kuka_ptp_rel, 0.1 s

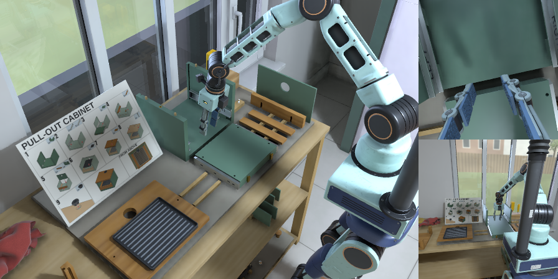R joints 15 50 32 95 136 -38 -142, 600 69 105, 16 -1 -99, 4 -100 2, 48. Torso joints 423. Base. Camera -150 958 1119, 47 -56 -68, -77 -64 0

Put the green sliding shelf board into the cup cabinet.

PTP_REL {A1 0.21, A2 0.41, A3 0.26, A4 -0.63, A5 0.44, A6 -0.74, A7 -0.40}
